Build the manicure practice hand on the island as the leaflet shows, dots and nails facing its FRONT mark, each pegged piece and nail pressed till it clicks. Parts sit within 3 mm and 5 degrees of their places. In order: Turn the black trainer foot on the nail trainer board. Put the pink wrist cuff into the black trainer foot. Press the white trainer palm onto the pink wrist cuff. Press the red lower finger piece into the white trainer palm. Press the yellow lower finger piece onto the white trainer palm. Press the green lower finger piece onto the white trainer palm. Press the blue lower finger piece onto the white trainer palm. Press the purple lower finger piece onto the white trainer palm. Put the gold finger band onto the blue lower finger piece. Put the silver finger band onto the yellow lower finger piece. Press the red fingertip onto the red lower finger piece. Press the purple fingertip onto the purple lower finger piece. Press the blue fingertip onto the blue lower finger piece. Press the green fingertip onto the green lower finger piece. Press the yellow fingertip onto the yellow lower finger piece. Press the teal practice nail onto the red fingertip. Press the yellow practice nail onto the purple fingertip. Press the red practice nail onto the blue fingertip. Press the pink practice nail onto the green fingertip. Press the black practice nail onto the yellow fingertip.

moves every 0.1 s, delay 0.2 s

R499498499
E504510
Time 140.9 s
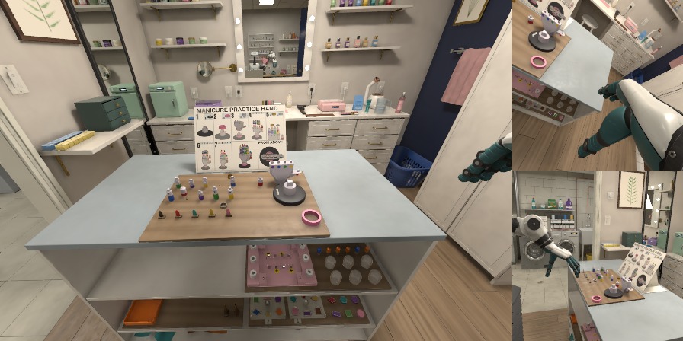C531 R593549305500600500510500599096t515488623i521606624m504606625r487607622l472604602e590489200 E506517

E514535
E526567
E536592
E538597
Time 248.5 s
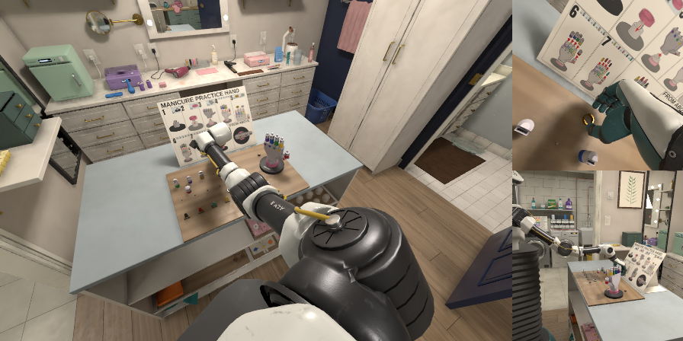C547 R455657416500600499454501589028t515525624i521569625m504569625r488569621l472571609e500603322 E452546

hold
hold
hold
hold
hold
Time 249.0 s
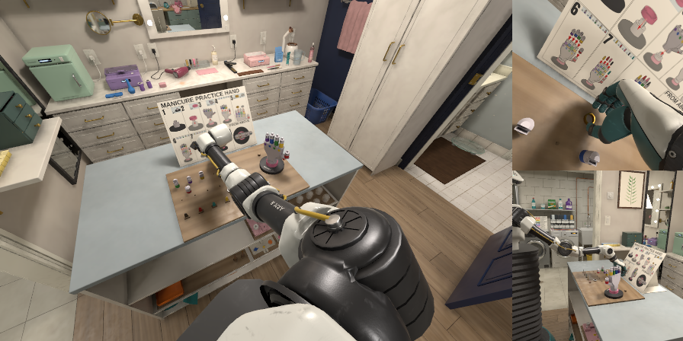C547 R455657416500600500454501589028t515525624i521569625m504569625r488569621l472571609e500603322 E452546

hold
R501497499
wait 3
R500504499
R500510500
R500515500
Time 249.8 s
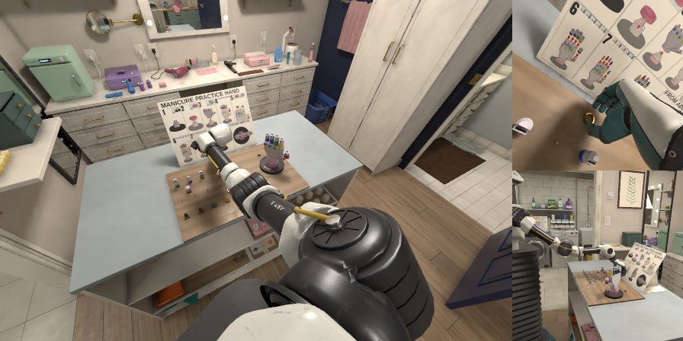C547 R455657416500600500454500589028t515525624i521569625m504569625r488569621l472571609e500603322 E452546

R501514499
R501509498
hold
hold
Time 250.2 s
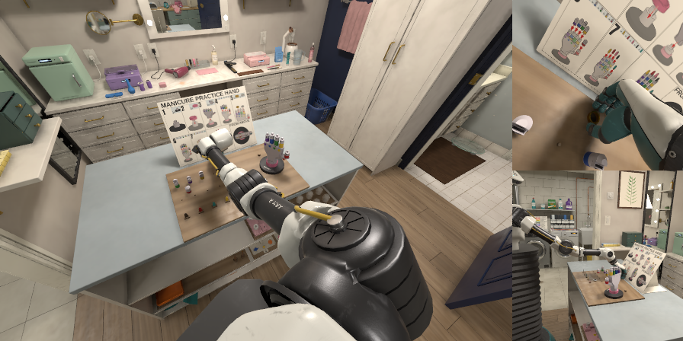C547 R455663416500600500454500589028t515525624i521568625m504569625r488569621l472571609e498601323 E452546

R501501498500500500500t500499500
hold
Rt499499500
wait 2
Rt500505500i500496500m500496500r500495500l500495500
hold
Ri500496500m500496500r500495500l501495500
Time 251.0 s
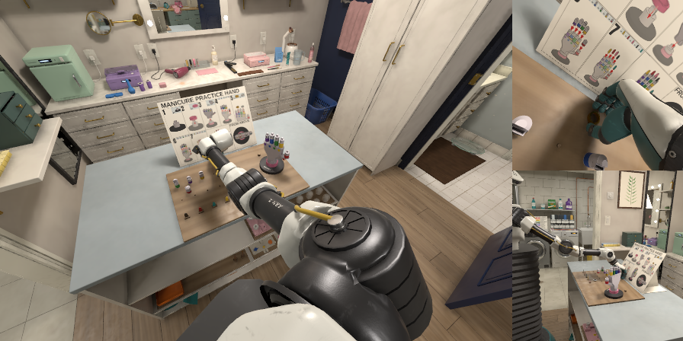C547 R455663417500600500454500589028t515525624i521568625m504568625r488569621l472571609e498600323 E452546

Rt500506499i500495500m500496500r500495500l501495500
Rt500506499i500496500m500496500r500495500l500495500
Ri500495500m500496500r500495500l500495500
Rt500501500i500499500m500498500r500495500l500495500
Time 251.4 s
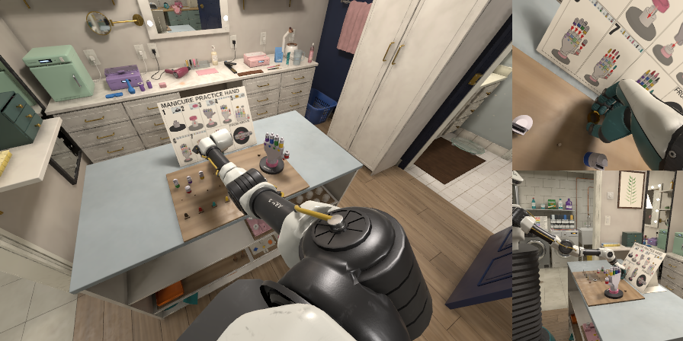C547 R455663417500600500454500589021t515527625i521563625m504563625r488562622l473564609e498600324 E452546

Rt500505499i500498499m500500499r500497500l500498500
Rt500510497i500497498m500500499l500499500
Rt501513496i500494498m500498499
Rt501512497
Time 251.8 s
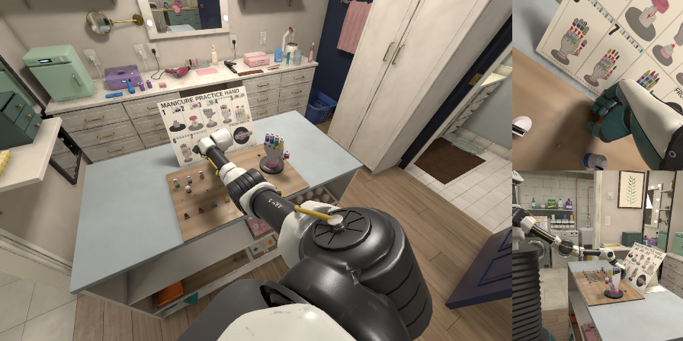C547 R455663417500600500454500589019t515527625i521562626m504561625r488557622l472559609e498600323 E452546

hold
hold
hold
hold
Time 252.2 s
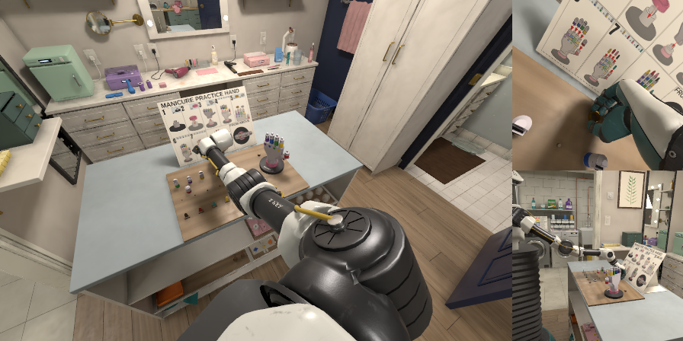C547 R455663417500600500454500589017t515529624i521561625m504562625r488557622l472559609e498600323 E452546

hold
R501497498
R501491498500500500500
R502481498500502500500
R503468498501505500500
R511460497500509500500
R523454497500513500500
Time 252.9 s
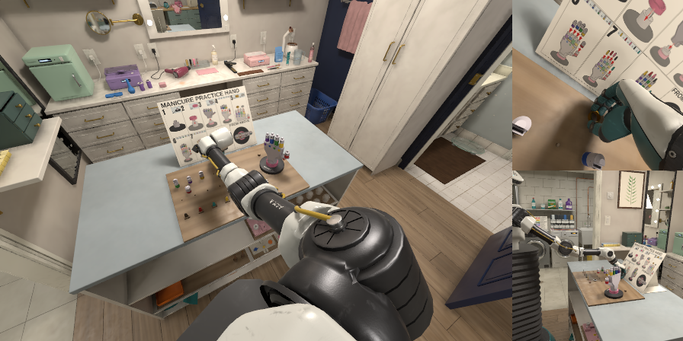C547 R456659416500600500455500589017t516530624i521562625m504562625r488557622l472559609e500603322 E452546

R534454498500516500500
R540455498500518500500
R542458498499519500500
R544459498499519500500
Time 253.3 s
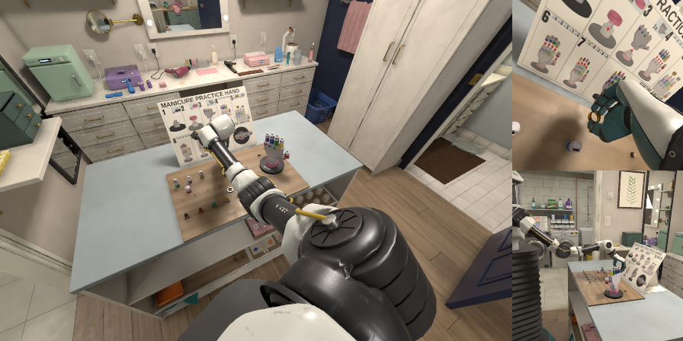C547 R463644416500600501469499595017t516530624i521562625m504562625r488557622l472559609e507607322 E452546

R545461498500518499500t500509498m501496499
R547463498500517499500
R549464498499517500500
R551466498499519500500
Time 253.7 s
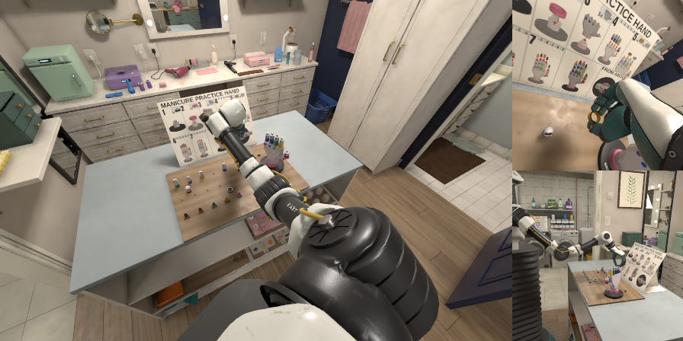C547 R482627416500600501497499600017t515530624i521562625m504562625r488557622l472559609e520607325 E452546

R551469498499521500500
R552472498500523499500
R551478498500524499500
R549486498500524499500
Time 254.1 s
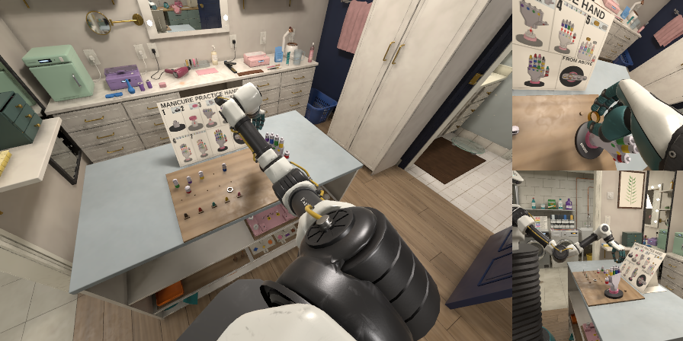C547 R502615415499600500524500597017t515530624i521562625m504562625r488557622l472559609e533602329 E452546

R539497498500521500500
R523507498500515500500
R508511498499508500500
hold
